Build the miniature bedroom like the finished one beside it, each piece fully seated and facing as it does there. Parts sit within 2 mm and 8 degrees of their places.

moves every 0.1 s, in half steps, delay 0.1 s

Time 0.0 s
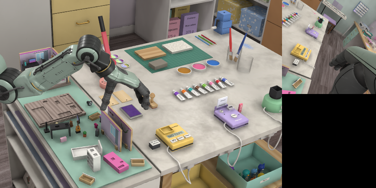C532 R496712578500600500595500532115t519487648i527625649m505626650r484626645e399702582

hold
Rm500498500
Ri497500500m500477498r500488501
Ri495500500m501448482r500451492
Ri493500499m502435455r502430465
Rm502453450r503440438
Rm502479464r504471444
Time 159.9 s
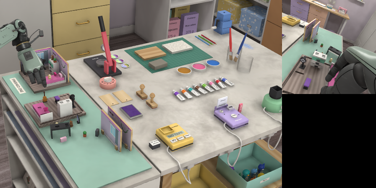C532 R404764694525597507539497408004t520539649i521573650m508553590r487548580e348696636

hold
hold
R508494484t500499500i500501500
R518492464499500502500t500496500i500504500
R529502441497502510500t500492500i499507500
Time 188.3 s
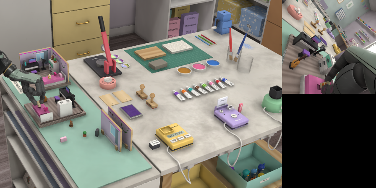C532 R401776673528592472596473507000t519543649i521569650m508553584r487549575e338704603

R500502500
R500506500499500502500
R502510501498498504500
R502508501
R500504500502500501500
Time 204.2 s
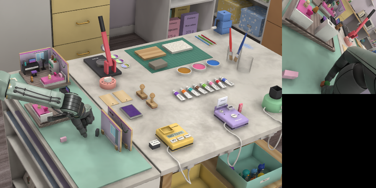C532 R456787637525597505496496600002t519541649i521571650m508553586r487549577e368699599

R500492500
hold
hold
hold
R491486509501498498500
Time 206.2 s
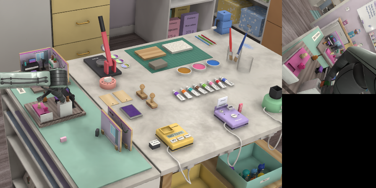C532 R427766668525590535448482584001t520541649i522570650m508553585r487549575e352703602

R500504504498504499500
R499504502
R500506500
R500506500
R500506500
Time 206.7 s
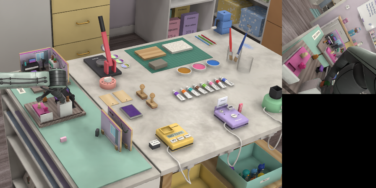C532 R427767669526591534449483585001t520541649i522570650m508553585r487549575e351703602

R501504498497500501500
R501502498493500501500
R500502504483500503500
R500502509475500505500
R502504510477500506500
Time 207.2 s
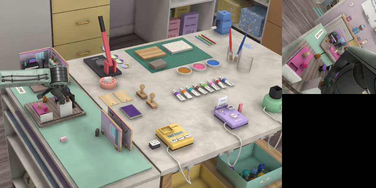C532 R427769669524594525450490586001t520541649i522570650m508553585r487549575e352703603

R504504509485500504500
R503502504493500501500
R500500500
hold
hold
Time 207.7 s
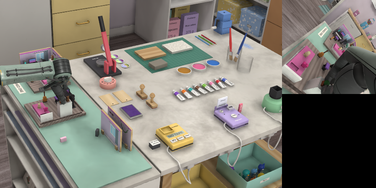C532 R428769670522596516450497587001t520541649i522570650m508553585r487549575e356702605

Rt501503499i500498499m500500499r500500499
Rt500501500i500499500
Rt500499500i500501500m500500501r500500501
Rm500500501r500500501
Rt500499500i500501500
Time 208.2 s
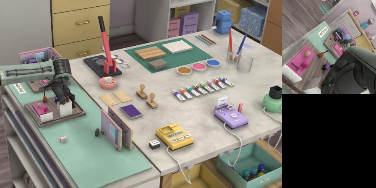C532 R428769670522596516450497587002t520540649i522571650m508553585r487549575e356702605

Rt500499500i500501500
Rt500497500i500503500
Rt500493500i499507500m500500501r500500501
Rt500494500m500500502r500500503
Rm500500502
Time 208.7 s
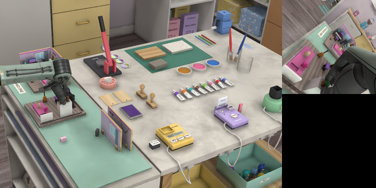C532 R428769670522596516450497587009t519536649i521576650m508553586r487549576e356702605

Rt500499500m500500502r500500503
Rm500500502
R501496498
R504478497500502500500m500499502
R511460492501506498500
R533456474505516489500m500500501
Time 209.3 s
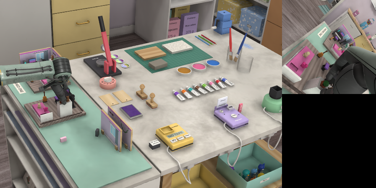C532 R428766669523596516451497587013t519533649i521578650m508552589r487549580e355702605

R554464455509530482500
R567488446512540477500
R572510444510546471500
R571526448506548470500
R567532451504546469500
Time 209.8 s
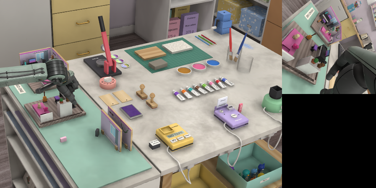C532 R444761658543589513477496597013t519533649i521578650m508553590r487549580e348704600

R564536452502544470500
R566542452501544471500
R559550458500538473500
R549558464497530479500
R535556475495520487500
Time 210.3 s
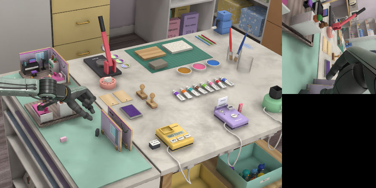C532 R464773643567574491519494598013t519533649i521578650m508553590r487549580e344704599

R518546487
R504532496499502497500
hold
R500502500
hold
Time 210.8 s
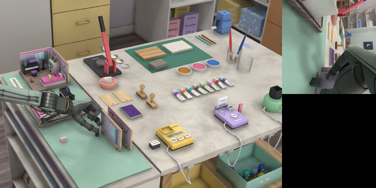C532 R468781640569571486525494597013t519533649i521578650m508553590r487549580e348704600

hold
R501510503
R501522503498498499500
R501528503
R499526502
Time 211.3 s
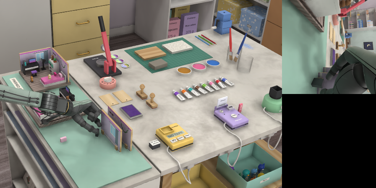C532 R468784640570570486525495597013t519533649i521578650m508553590r487549580e349703601

R500516500
hold
hold
Rt500501500i500498500
Rt500504500i500495500
Rt500505500i500494500
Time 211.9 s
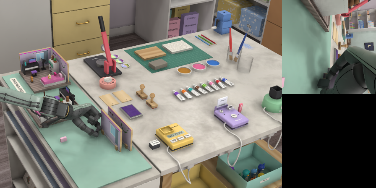C532 R468787640570570486525495597013t519533649i521578650m508553590r487549580e351703601

Rt500505500i500498500
Rt500505500i500499499
Rt500505500
Rt500501500i501495499
Rt500503498i501491498m500500498r500500498
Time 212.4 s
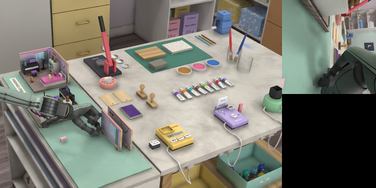C532 R468787640570570486525495597006t519540649i521577651m508553590r487549580e351703601

Ri501490498m500499496r500500496
R500498500t501504498i501491498
R501494498i501492498m500500496r500500496
R501492498i501494498m500500496r500500497
R500490500t500505499i501495499m500500496r500500497
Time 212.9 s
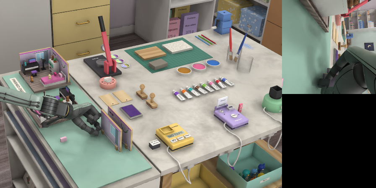C532 R468786640570570486525495597005t520539648i521573650m508552585r487549575e351703601

R499492502m500500496r500501497
hold
hold
hold
hold
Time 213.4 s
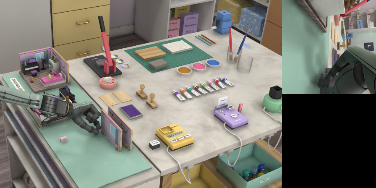C532 R468785640570570486525495597005t519539648i521574651m508553581r487550571e350703601

R489492495500496500500
R476486490500490500500
R460490482502478501500
R450496475503464499500
R446500473504456500500
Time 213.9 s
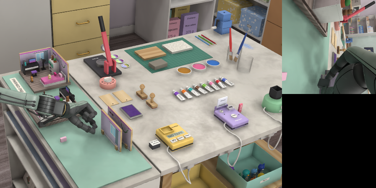C532 R463783639570571492516495599005t519539648i521574651m508553581r487550571e345704599

R448500474504454500500
R449502477502456501500
R453504479501462503500
R461508483501474503500
R472512488501486503500
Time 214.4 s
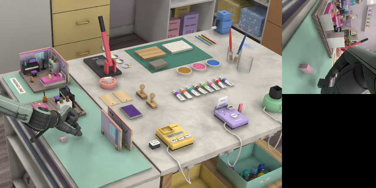C532 R448783633567570523476492597005t519539648i521574651m508553581r487550571e344704597

R486512493
hold
hold
hold
R499500502
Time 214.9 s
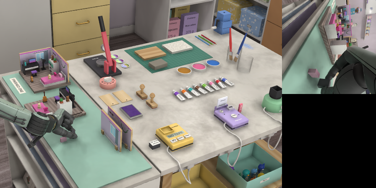C532 R444785632565571527470491595005t519539648i521574651m508553581r487550571e344704597

R499506502501502498500
R497512501
R497512501
R500506500
hold
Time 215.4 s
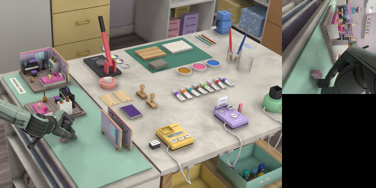C532 R444787632566570527471491595005t519539648i521574651m508553581r487550571e345704597

R500502500
hold
Rt502505499
Rt501504500i500496499
Rt500501500i500499500
Rt500499500i500501500
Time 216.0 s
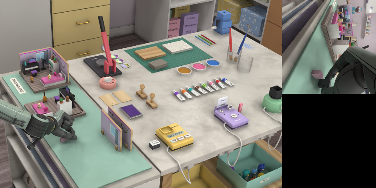C532 R444788632566570527471491595005t519538649i521574651m508553581r487550571e345704597

hold
Rt500499500i500501500
Rt500499500i500501500
Rt500497500i499503500
Rt500494500i499507500m500500503r500499503
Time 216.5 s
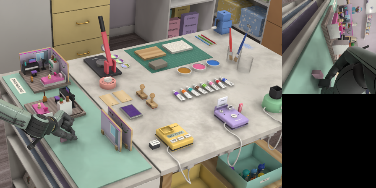C532 R444788632566570527471491595008t519537649i521575651m508553581r487550571e345704597

Rt501495500m500499504r500499505
Ri500503499m500498505r500499506
Rm500499504r500500505
Rm500500503
R500498500500502500500m500501502r500500502
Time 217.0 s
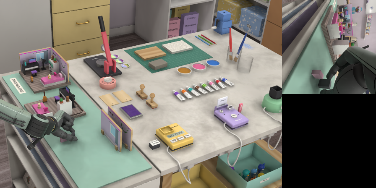C532 R444788632566570527471491595015t519531649i521581650m508551587r487549578e345704597

R499490502499512502500m500501502
R500484504498524504500m500501502
R499484506497538505500
R499484506499546506500
R497484505499548506500
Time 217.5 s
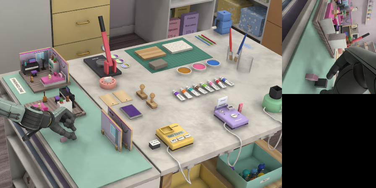C532 R444785632567573511493492599016t519531649i521581650m508552589r487549579e337704598

R500488504500538504500
R501494503501526503500
R501496503501520503500
R501496503501520503500
R499496502501520503500
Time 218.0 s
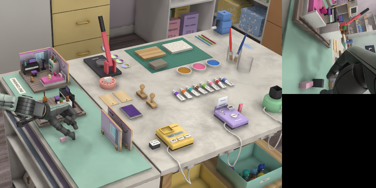C532 R444782632563577490525492597016t519531649i521581650m508552589r487549579e326704596

R499494502501520503500
R501494503501520503500
R501496503501520503500
R501496503501520503500
R501496503501518503500
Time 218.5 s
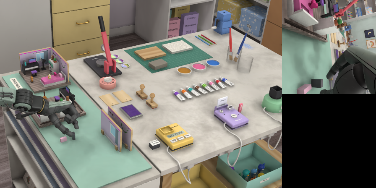C532 R444781632559578479542493591016t519531649i521581650m508552589r487549579e324704595

R501496503501518503500
R501496503501518503500
R502496501503518504500
R502496501503520504500
R501496503502520501500
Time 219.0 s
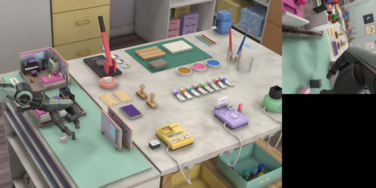C532 R444780633551581470559493581016t519531649i521581650m508552589r487549579e325704593

R502496501502518501500
R502496501501518503500
R502496501501518503500
R504494502503522504500
R504494502504530504500
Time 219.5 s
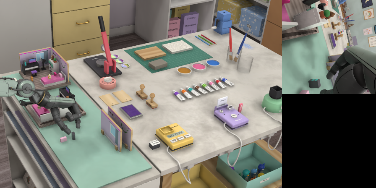C532 R444780633544582463571493570016t519531649i521581650m508552589r487549579e327704593

R504494502504536504500
R504492502504538504500
R504490502505540503500
R504492502507548504500
R505490503509562504500
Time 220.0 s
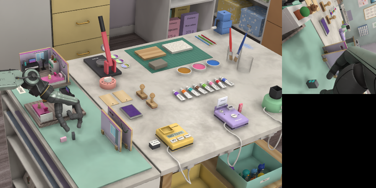C532 R444777632524586454593493535016t519531649i521581650m508552589r487549579e336704597

R508486502511574505500
R509484500514584503500
R509486500515588501500
R508494497514590498500
R508502497513590497500
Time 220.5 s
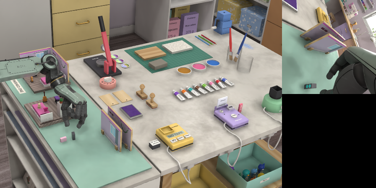C532 R445774633492592461594494466016t519531649i521581650m508552589r487549579e351703609

R506510496512588495500
R504516496511584492500
R502518496508576493500
R500518496507560495500
R499518497504538496500
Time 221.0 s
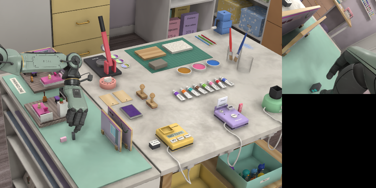C532 R445779633476596486538495408016t519531649i521581650m508552589r487549579e376693624

R501516498502522496500
R500508500
hold
hold
hold
R500514500
